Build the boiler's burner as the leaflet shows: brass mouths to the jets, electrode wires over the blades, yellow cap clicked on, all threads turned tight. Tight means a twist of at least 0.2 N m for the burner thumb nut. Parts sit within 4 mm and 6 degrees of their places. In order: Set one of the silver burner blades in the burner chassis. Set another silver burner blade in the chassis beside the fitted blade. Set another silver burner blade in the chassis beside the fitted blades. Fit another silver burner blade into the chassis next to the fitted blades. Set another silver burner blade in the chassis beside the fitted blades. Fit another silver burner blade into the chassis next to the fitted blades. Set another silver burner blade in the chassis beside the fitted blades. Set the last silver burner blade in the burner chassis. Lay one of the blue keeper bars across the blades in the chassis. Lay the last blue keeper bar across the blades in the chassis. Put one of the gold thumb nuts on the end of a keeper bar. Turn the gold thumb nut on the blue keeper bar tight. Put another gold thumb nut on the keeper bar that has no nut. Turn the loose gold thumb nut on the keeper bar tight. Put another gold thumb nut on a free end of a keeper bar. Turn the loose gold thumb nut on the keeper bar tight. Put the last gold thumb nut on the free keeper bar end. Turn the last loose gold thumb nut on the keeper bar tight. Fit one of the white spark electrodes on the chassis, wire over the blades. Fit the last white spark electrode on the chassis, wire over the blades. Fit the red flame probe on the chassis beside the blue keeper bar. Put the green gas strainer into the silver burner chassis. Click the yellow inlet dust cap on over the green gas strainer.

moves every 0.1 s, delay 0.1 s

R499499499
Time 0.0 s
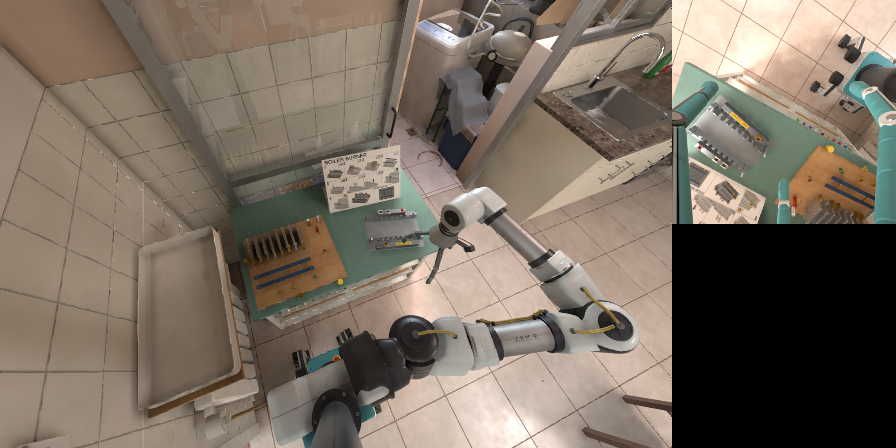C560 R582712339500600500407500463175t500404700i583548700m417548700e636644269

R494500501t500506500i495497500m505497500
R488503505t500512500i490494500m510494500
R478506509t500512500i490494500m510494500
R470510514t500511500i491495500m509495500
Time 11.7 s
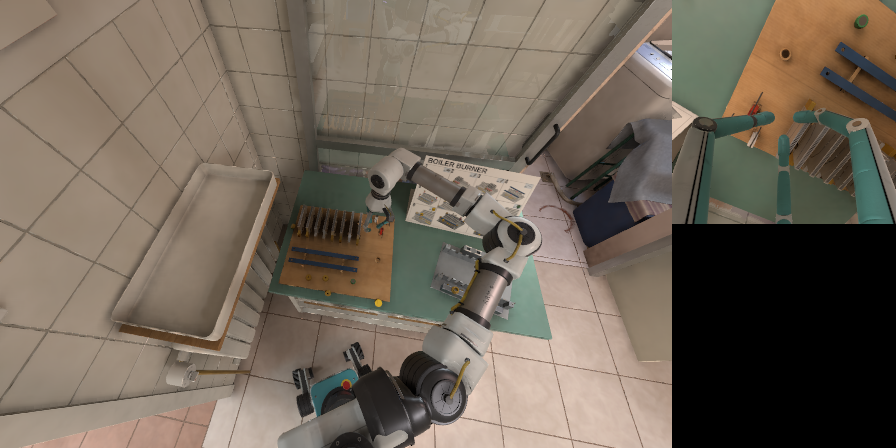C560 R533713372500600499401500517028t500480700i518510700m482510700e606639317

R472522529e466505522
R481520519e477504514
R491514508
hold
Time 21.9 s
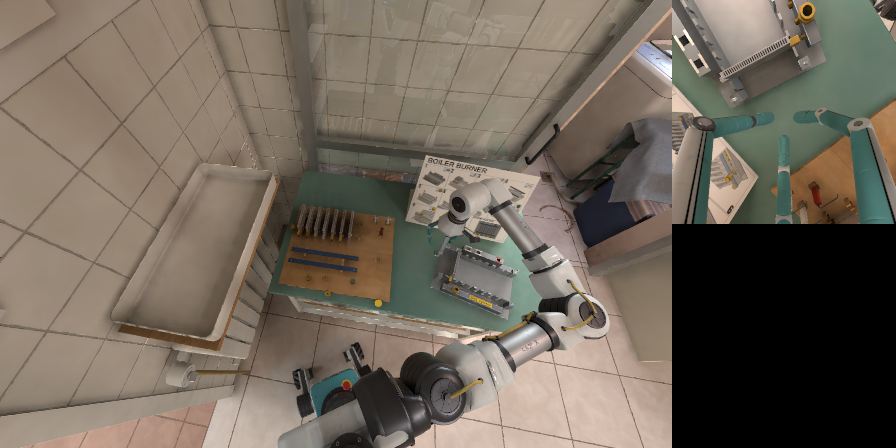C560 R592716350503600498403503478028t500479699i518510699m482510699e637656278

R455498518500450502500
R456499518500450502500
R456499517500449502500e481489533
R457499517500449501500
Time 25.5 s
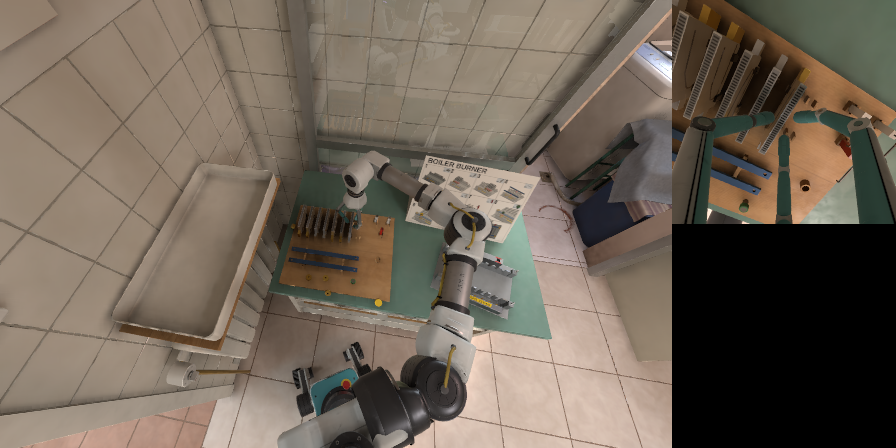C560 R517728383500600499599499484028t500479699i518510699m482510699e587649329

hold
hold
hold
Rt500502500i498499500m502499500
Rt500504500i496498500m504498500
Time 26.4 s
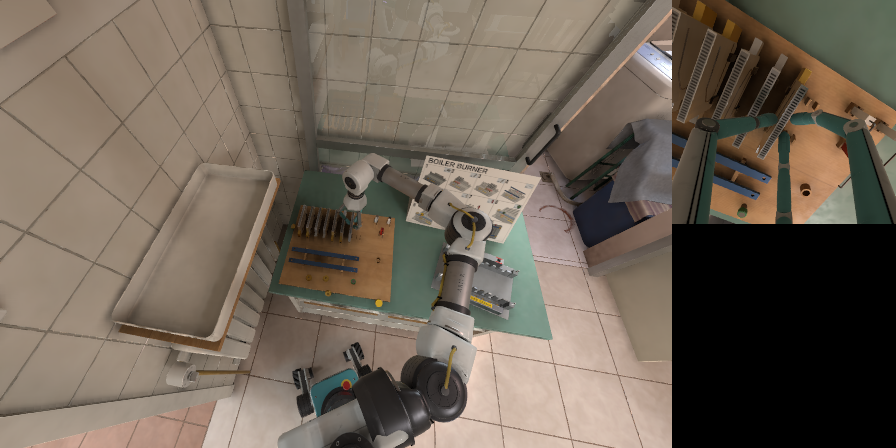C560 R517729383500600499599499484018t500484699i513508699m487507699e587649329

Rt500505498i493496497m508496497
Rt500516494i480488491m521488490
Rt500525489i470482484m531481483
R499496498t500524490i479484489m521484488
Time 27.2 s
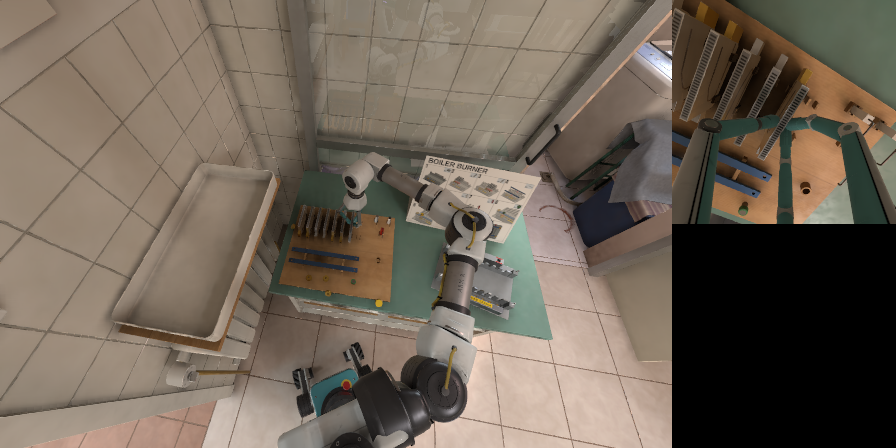C560 R517727383500600499599500484004t500487698i504505697m496504697e588648329

R500482499t500517494i490488494m510486494
R499476499t500516495i492488495m508487495
R499469499t500515495i488491494m513491493
R503456497501502500500t500514495i489492495m512492494
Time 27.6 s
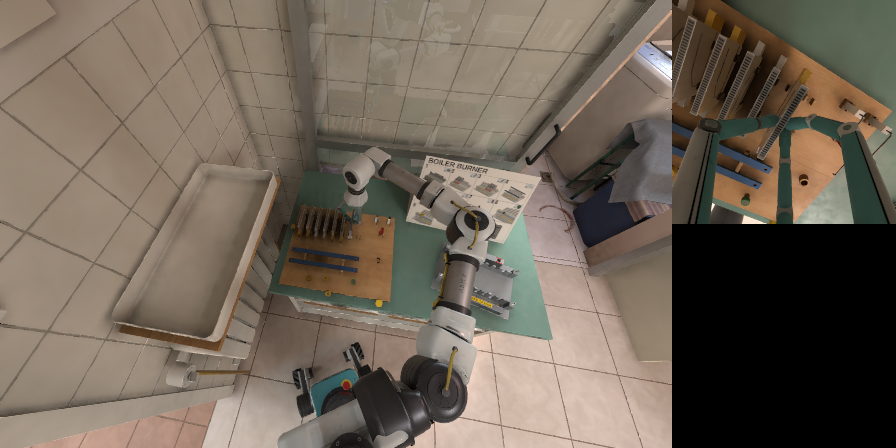C560 R517722383500600499599500484005t500486699i505504697m496504697e588646328

R508448494501506500500t500513495i490493495m511492494
R522451488500515500500t500513496i491493496m509492496
R535464482500524500500t500512496
R545479479500532500500t500513496i490492495m510491495
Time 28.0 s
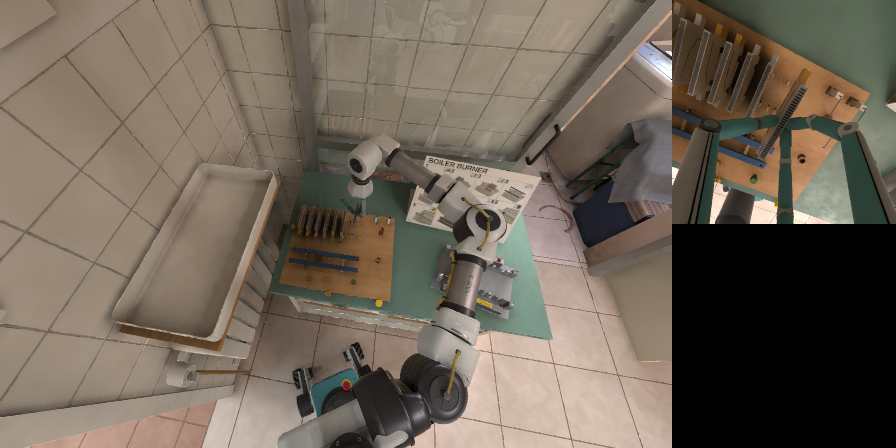C560 R522706381500600500596500473005t500487699i505505697m496505697e591641327

R548490478500537500500
R547495478500540500500e539502474
R545498478499541499500t500512496i491492495m509492495
R543498479499542499500t500511497i492492496m508492496
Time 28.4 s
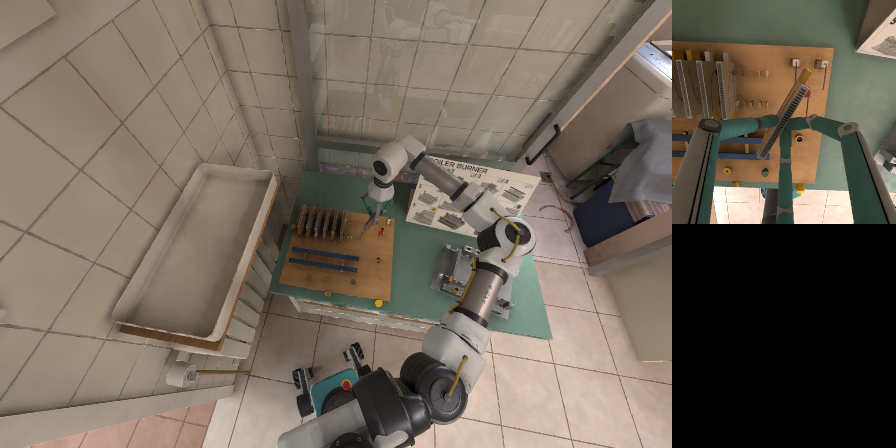C560 R538703374500600500576500435005t500487699i505505697m496505697e604641318

R541499479499542499500
R540499480500543500500i492493496
R539498481500543500500t500511496i493493496
R539498481500544500500t500510497i494494497m506493497
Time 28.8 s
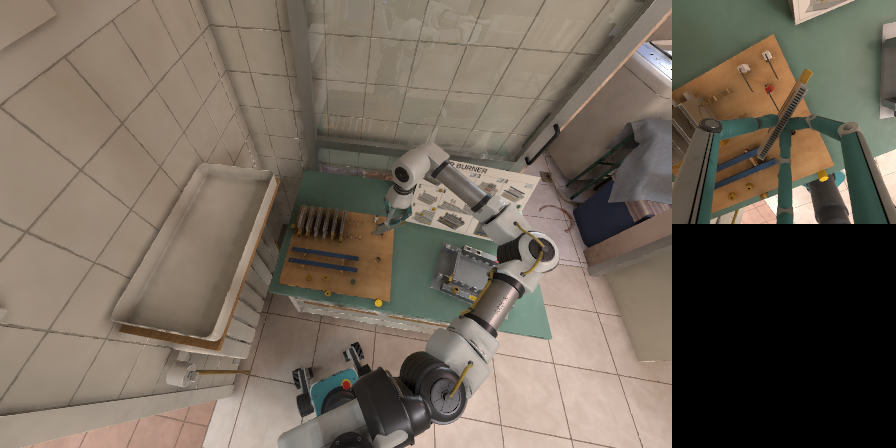C560 R554703367500600500529500404005t500486699i505505697m496505697e618644306

R539498481500544499500i495494498m505494497
R538499482500545499500t500509497
R538498482500545499500
R538498481500545500500i495495497
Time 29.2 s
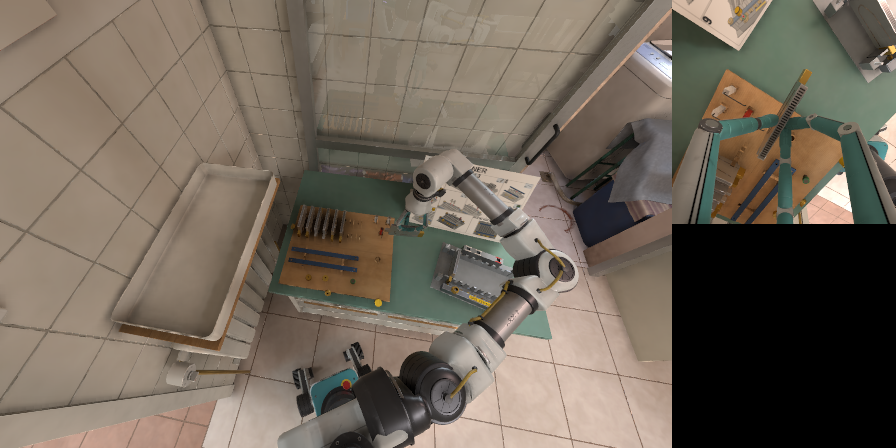C560 R566703362500600500482500402006t500486699i505505697m496505697e625647299

R538498481500544500500t500508497m504494497
R538498481500544500500i496495498m504494498
R538499481499544499500t500509497i495494498m505494498
R539499482499544499500t500512496i491493496m509493496
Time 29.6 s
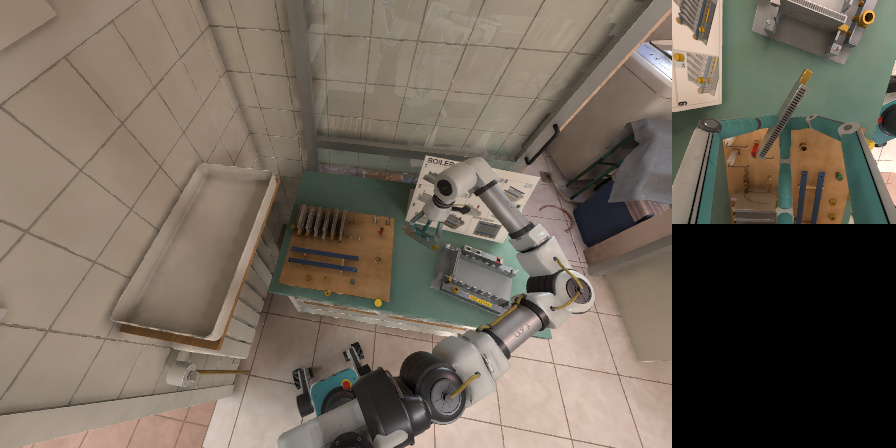C560 R579703356500600500435500424006t500486699i505505697m495505697e632651289

R539498481500544499500t500513495i490493495m510492495
R540498480500543500500t500512496i491493496e514515467
R541498480500542500500i492493496m509492496
R543498480500542500500t500512496i491493496
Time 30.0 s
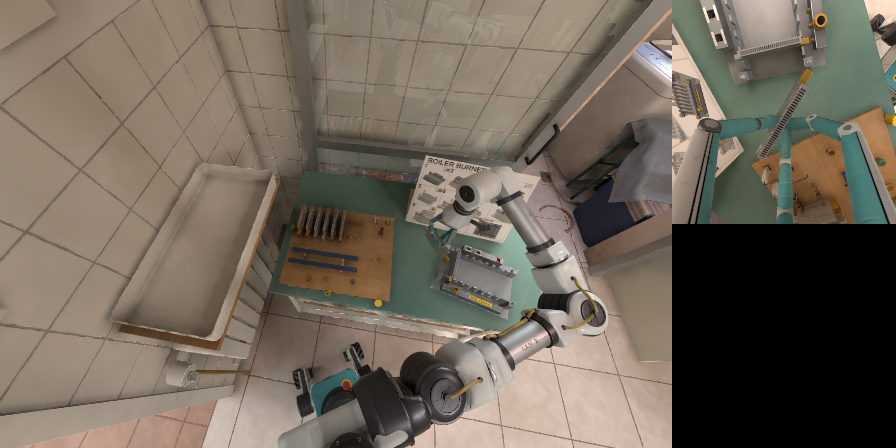C560 R593703349500600500406500467005t500487699i505505697m496505697e637654278

R545498479500541499500
R546501477500539499500
R547506477500537499500
R543518479500532500500e508505462
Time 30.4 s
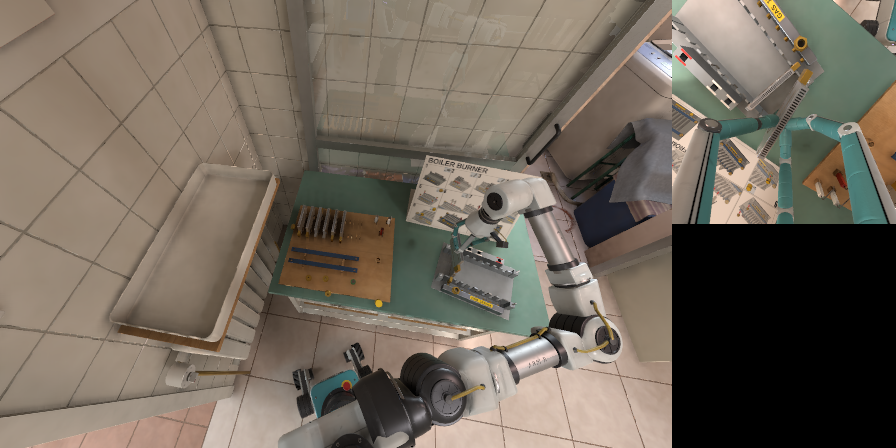C560 R609703342500600500401500515005t500487699i505505697m496505698e641658266

R536528482500525500500e506500465
R522533488500515500500
R511532494
R502521499500502499500
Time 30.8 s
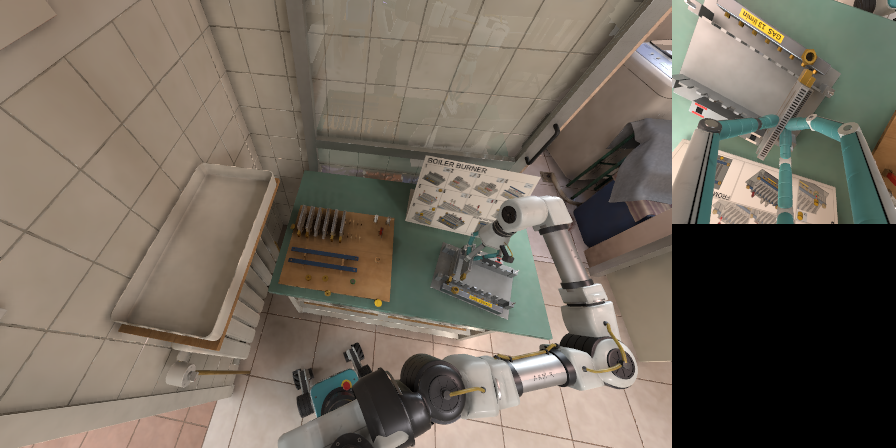C560 R620713338500600500409500542005t500487699i505505697m496505698e643660254

hold
Rt500511496i492493496
hold
hold
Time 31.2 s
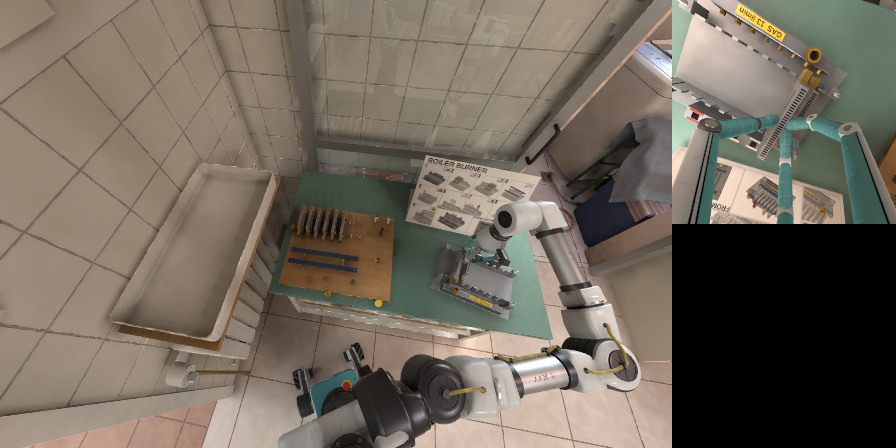C560 R621717337500600500409501543005t500487699i505505697m496505698e643659252

R499498498
R499499498
R499502499
R498507499
R498510499
R498512499500499500500
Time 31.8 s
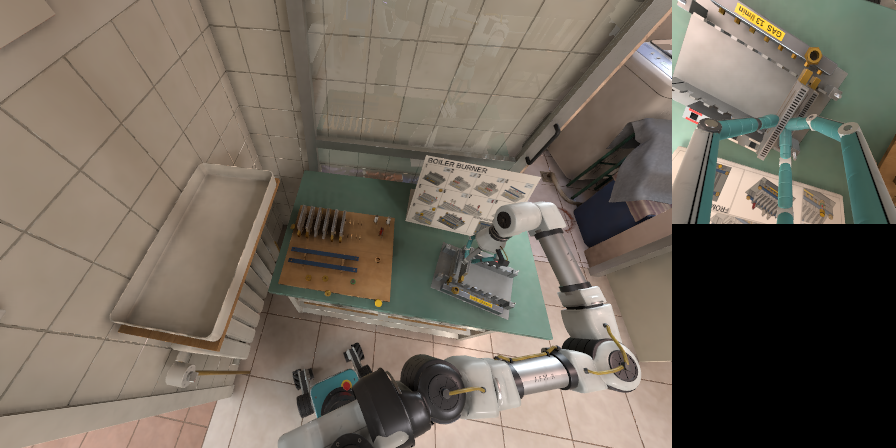C560 R621718337500600500409501542005t500487699i505505697m496505698e643659252

R499512499
R499512499
R500511499
R499511498
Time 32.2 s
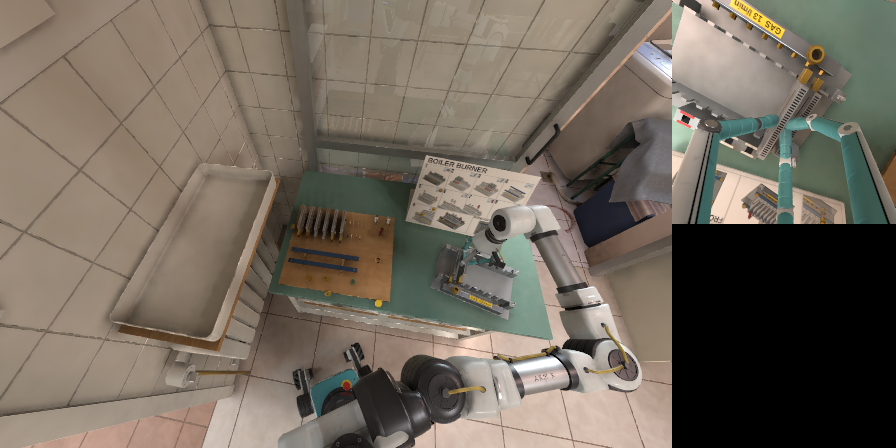C560 R620723337500600499409501542005t500487699i505505697m496505698e643659252

R500511498
R499511499e500504500
R499507499
R499503499
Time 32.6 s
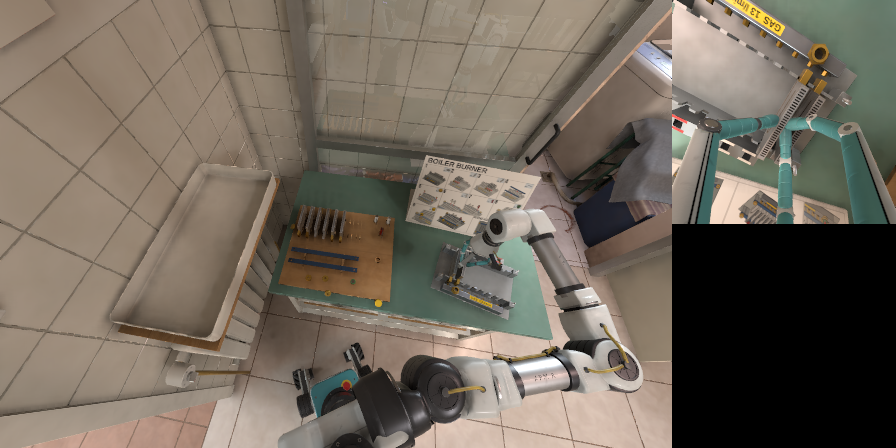C560 R620727337500600499409501542005t500487699i505505697m496505698e643659251

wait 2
Rt500509497i493494497m508494496
Rt500503499i498498499m503498499
Rt500499500i501500500m499500500
Rt500499500i501501500m499501500
Rt500499500i502501500m498501500
Rt500498500i502501500m498501500
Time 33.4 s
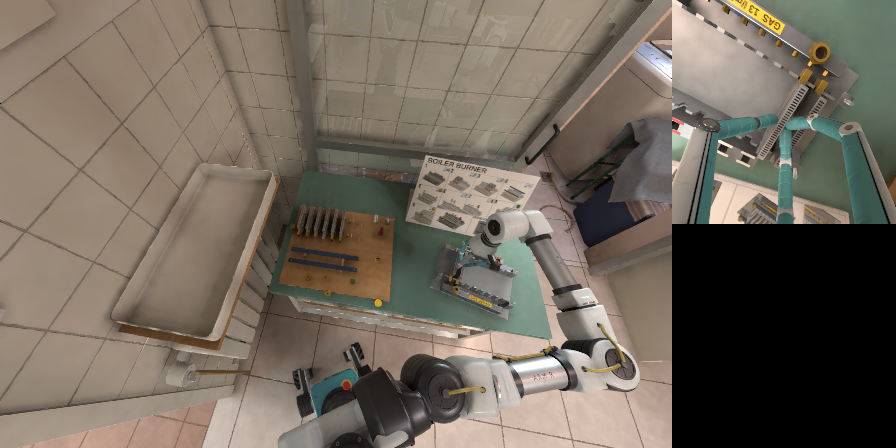C560 R620729338500600500409501542009t500485699i506506697m495506698e643660252

Rt500494500i507503500m493503500
Rt500494500i508503501m490504501
Rt500497500i508503501
Rt500501501i506502502m493503502
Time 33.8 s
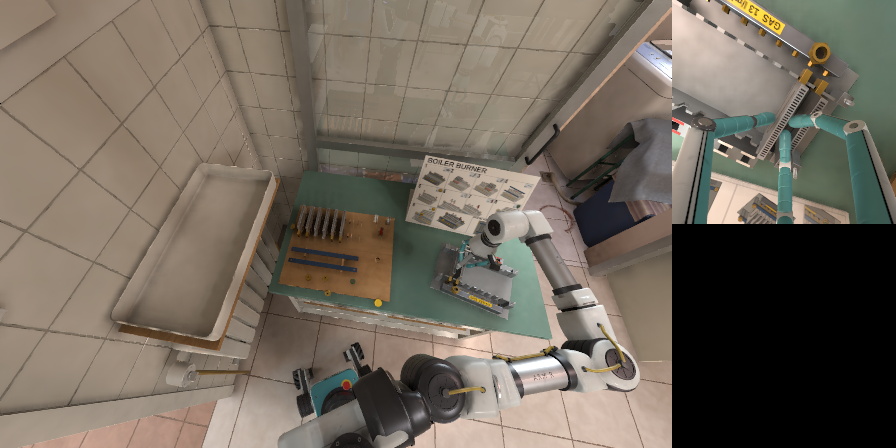C560 R620729338500600500409501542020t500479699i512508698m489508698e643660251

R499497499t500501501i505502502m495503502
R498487499m495503502
R494476501i503503501
R479466507i501501501m497503501
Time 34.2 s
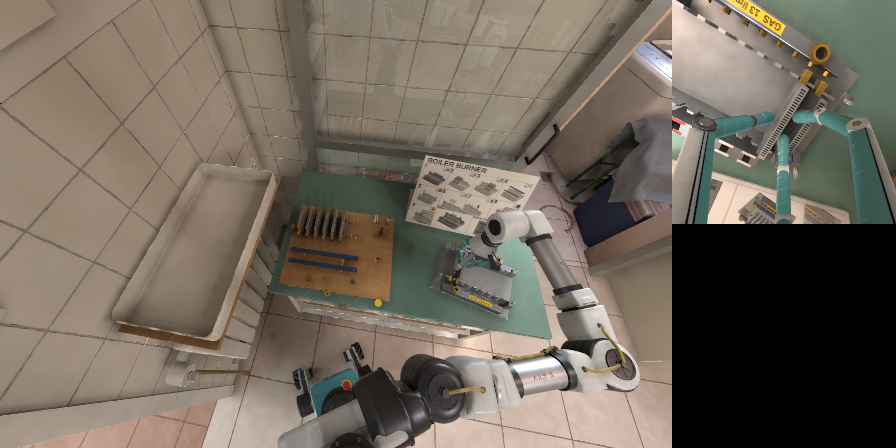C560 R620728338500600500409500542028t500480700i518510700m482509700e643660251

R462464515500498499500i499500500m500501500
R444473523500497499500m502499500
R433485527500496500500m502499499
R427494529500496500500
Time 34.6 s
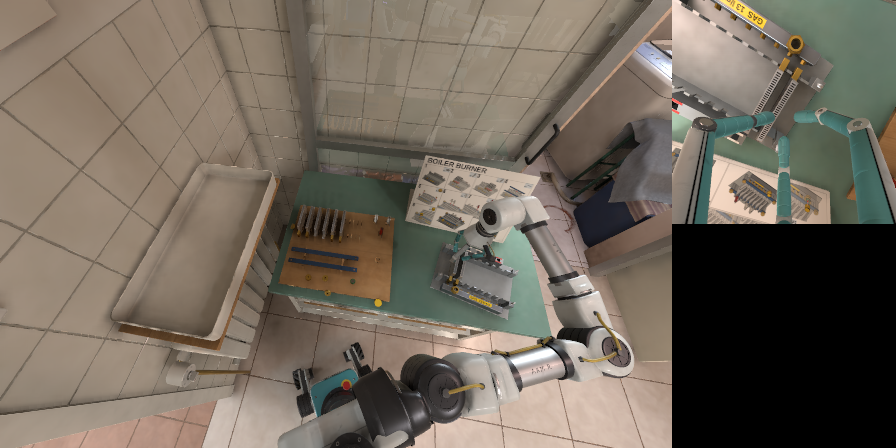C560 R610717342501600500408501540030t500480700i518510700m481511700e642658260

R425497529500495500500
R424498529500495501500
R424498529500494501500
R425498529501494501500e467491559
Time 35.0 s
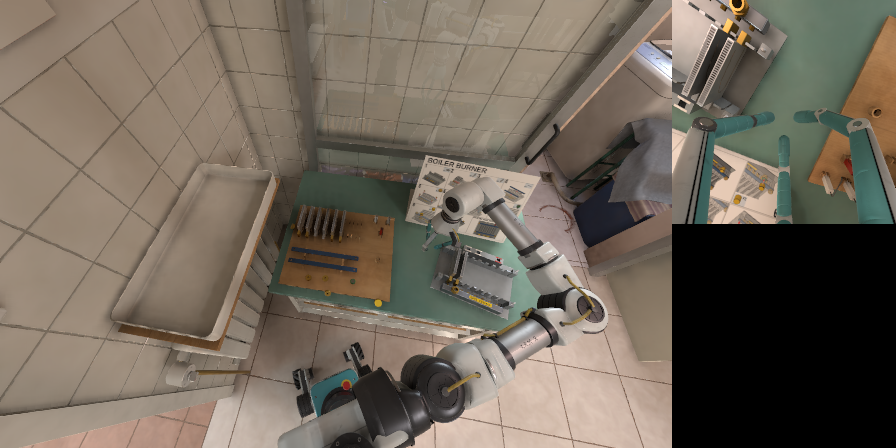C560 R585716352501600499406501535029t500480700i518510700m482511699e635654281

R425499530501494501500e462489558
R425499530501494501500
R425498529501494500500
R425498529501494500500
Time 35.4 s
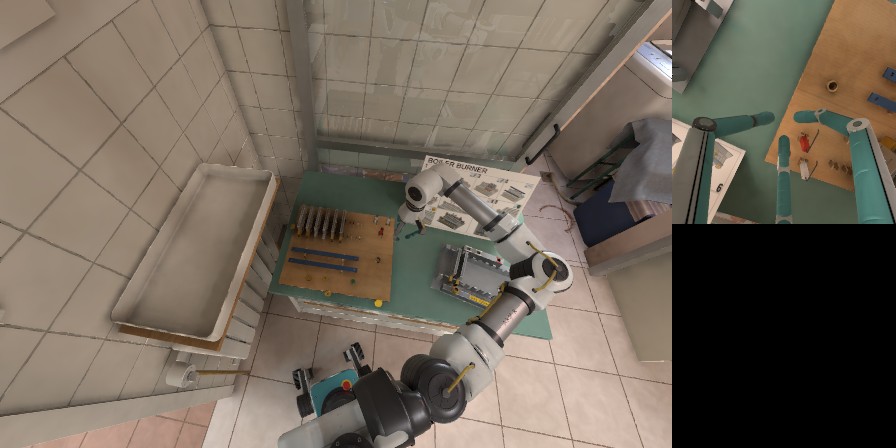C560 R559716363500600499404501528029t500480700i518510700m482511699e623650302

R425498529501495500500
R425499529500495501500
R425500529500495501500
R428502528501496501500
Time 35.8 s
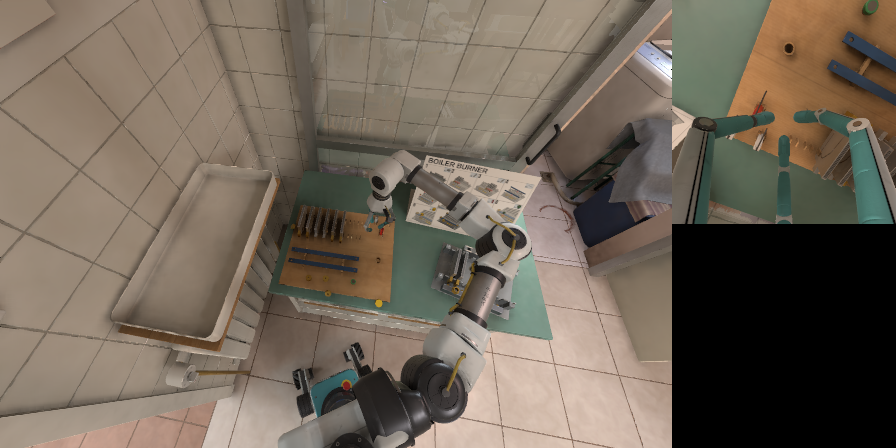C560 R534715373501600499402501522029t500480700i518510700m482511699e603648320

R433504526501497501500e440498529
R448511519501497501500
R465516513
R483514506
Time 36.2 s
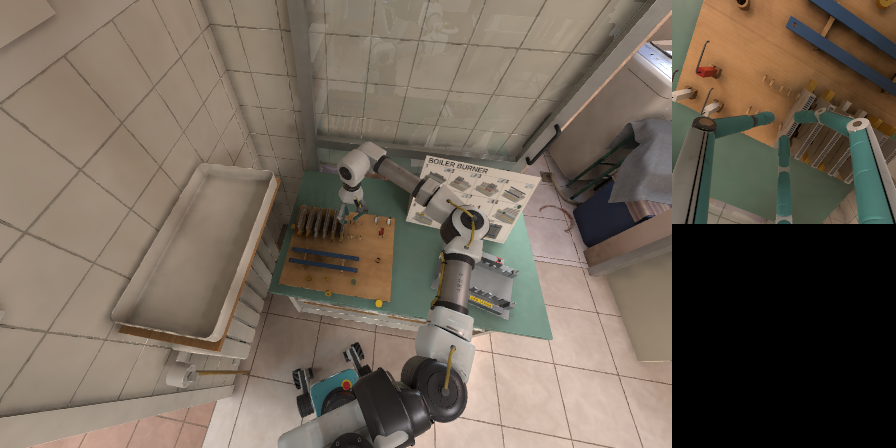C560 R511717383500600499402500518029t500480700i518510700m482511699e583647331

hold
R498500499501500500500
hold
hold
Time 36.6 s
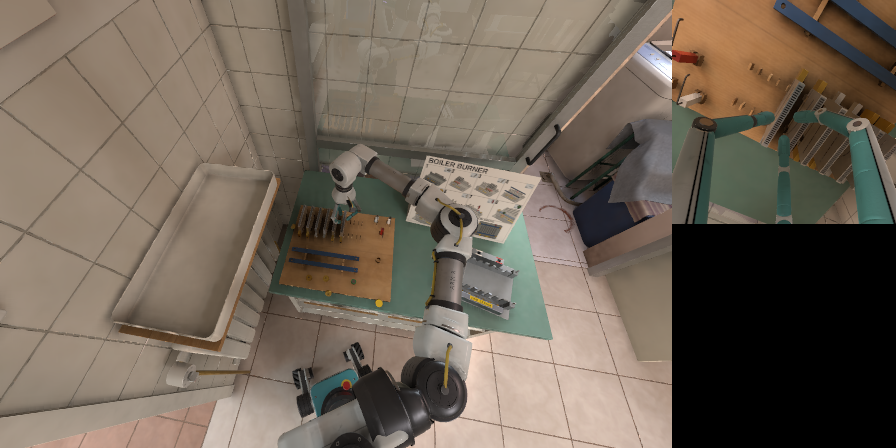C560 R507721385500600499401500517029t500480700i518510700m482511699e579649332

R499504499
R499508499501500500500
R499513499
R500514498
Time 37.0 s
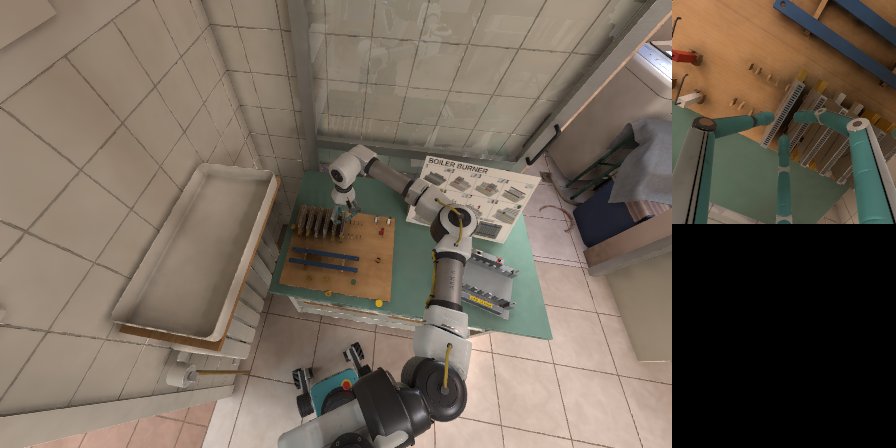C560 R506723385500600500401500517029t500480700i518510700m482511699e579650332

R500514498
R500513499
hold
hold
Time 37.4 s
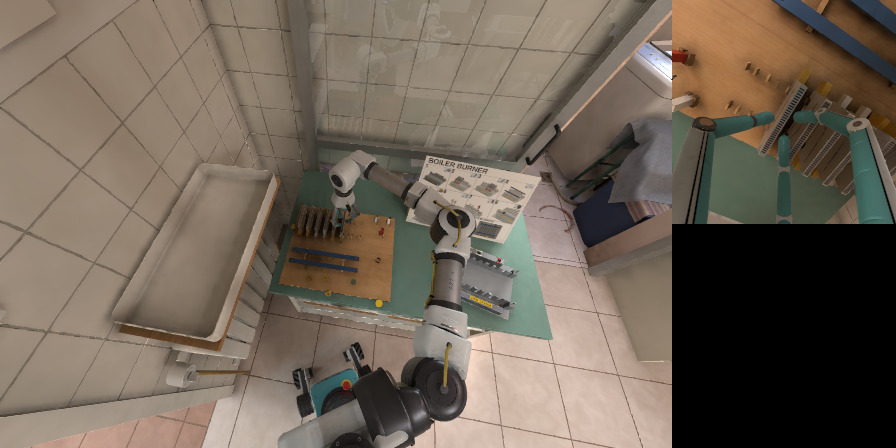C560 R506728385500600500401500517029t500480700i518510700m482511699e579651332

R499500499
hold
hold
hold
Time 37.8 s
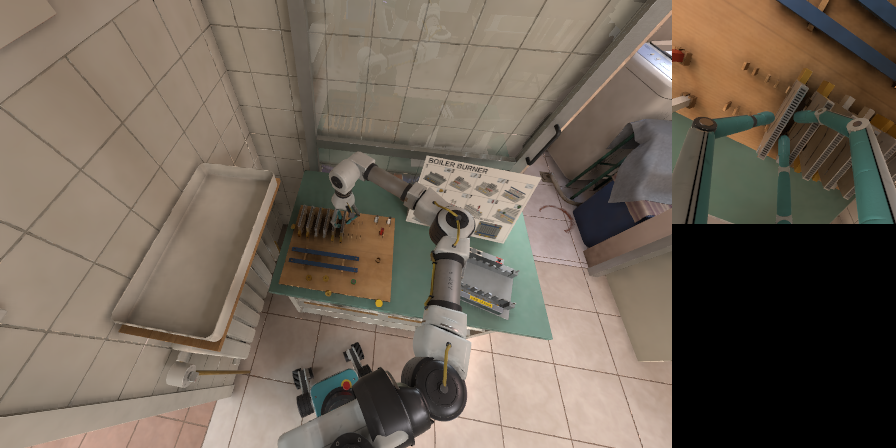C560 R506729385500600500401500517029t500480700i518510700m482511699e579652332

Rt500504500i497498500m502499500
Rt500506500i495497500m504498500
Rt500506500i495497500
Rt500505500i495497500m504498500
Rm504497500
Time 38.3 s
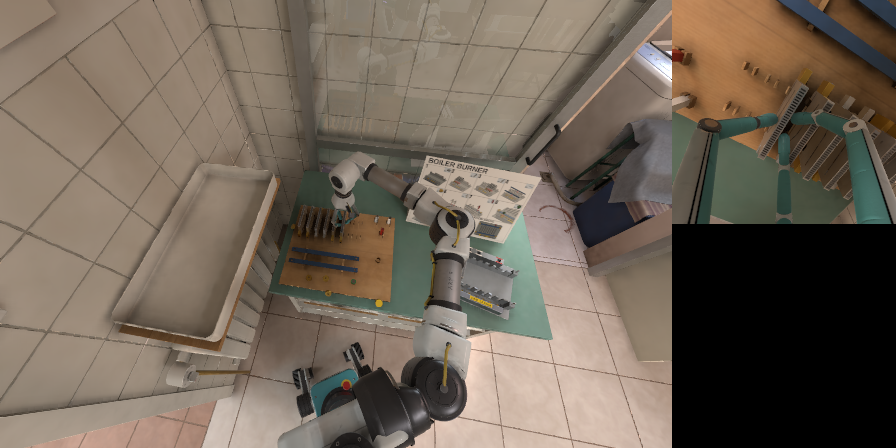C560 R506729385500600500401500517019t500485700i514508700m485509699e579652332

Rt500502499i498499499m500499500
Rt500510496i489493495m509494496
Rt500517493i481488491m517490492
R500498498i484489493
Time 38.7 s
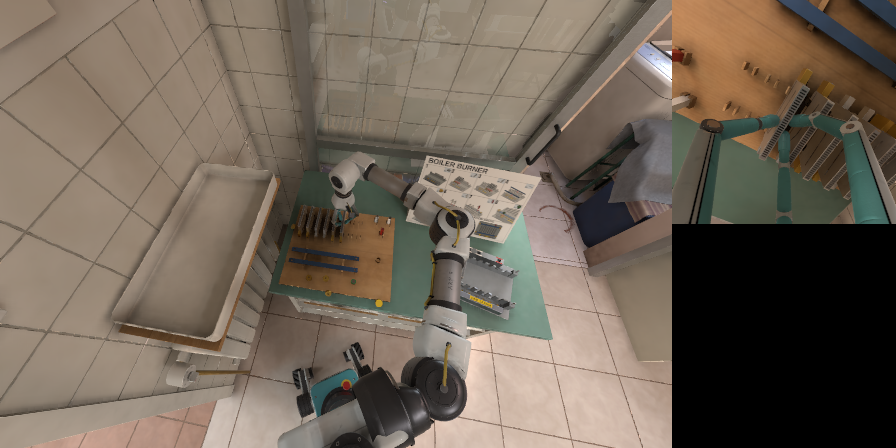C560 R506729385500600500401500517010t500488699i508507698m490507698e579652332

R500496498i491489496m509491496
R499494498t500513495i494489496m506491497
R499491499i494488496m505490497
R499488499t500512496i495488497m503491498
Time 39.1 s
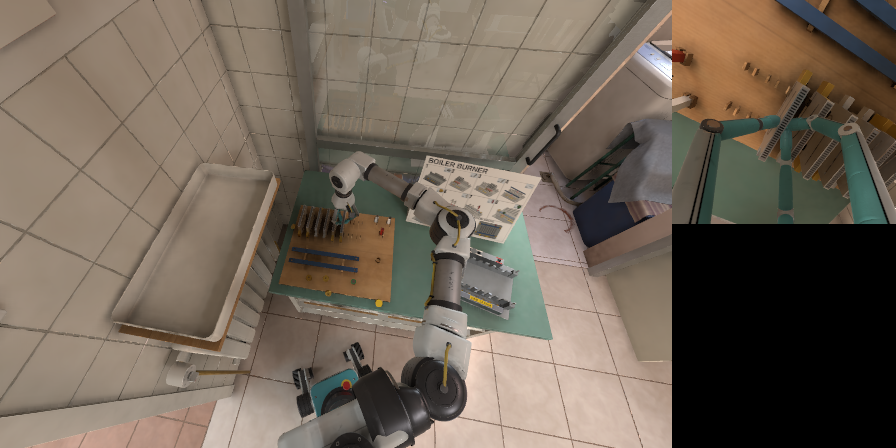C560 R506729385500600500401500517006t500488699i505506698m494506697e579652332

R500485499i496489497
R500481498i497489497m502492498
R500476499i498489497
R500468499t500512496i499490498m500493499
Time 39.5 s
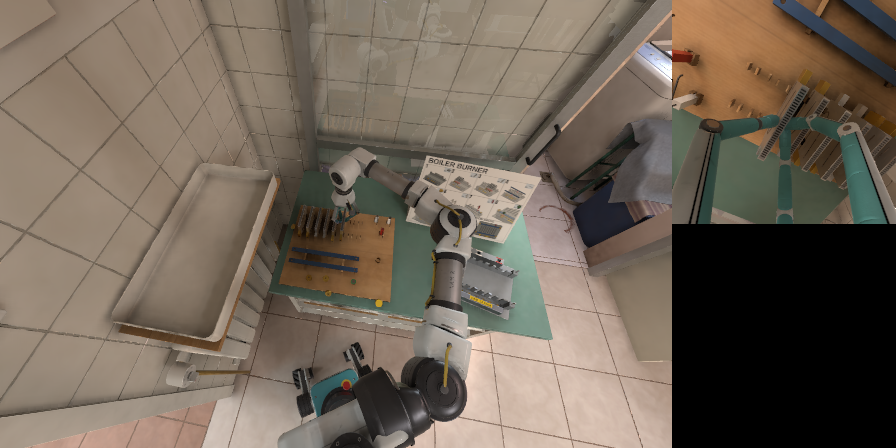C560 R506724385500600500401500517006t500487699i505505698m494505697e579650332

R504456497t500511496i500490498m499493499
R511447493m498493499
R530451485500501500500i501491498
R549464477500503500500t500513496i500491498m499493499
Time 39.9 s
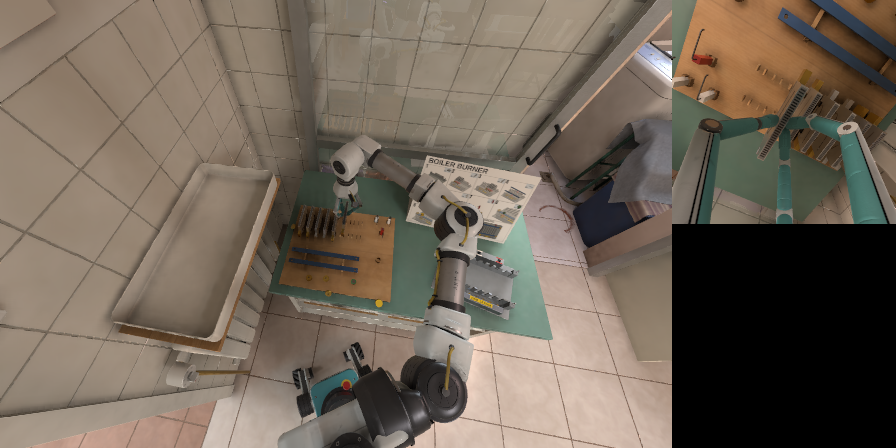C560 R509709384500600501401500517007t500487699i505505698m493505697e580645331

R565481472500504500500t500514496i499490498m501492499
R571491470499504500500t500517494i497488497m502490498
R572497469499504500500t500516494e562507461
R571498468499505499500t500515495i499489498m500491498e558507458
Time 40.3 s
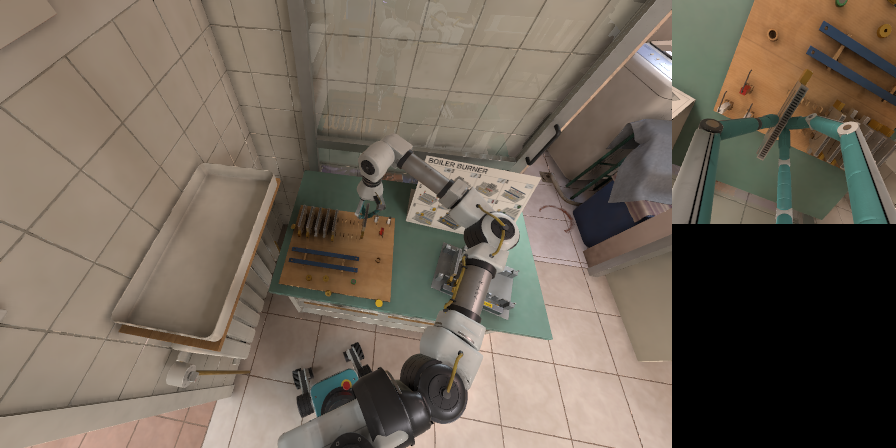C560 R530703375499600501402499521006t500487699i505504698m493504697e598643323

R571498468499505499500t500514495i500490498m499492499e555507454
R571498468499505499500t500513496i500491499m499493499e551511452
R571498469499505500500i501492499
R571499468499506500500m498494499
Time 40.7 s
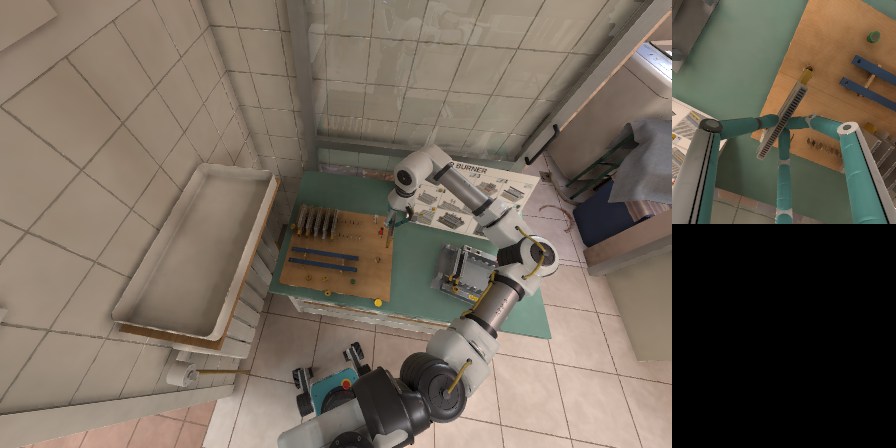C560 R555703365500600501404499526006t500487699i506504698m493504697e617646308

R570498469500506500500t500512496m498494500
R570498468500506499500i501493499m498495500
R571498468500505499500
R571498469499505499500t500511496i502494499e527517445
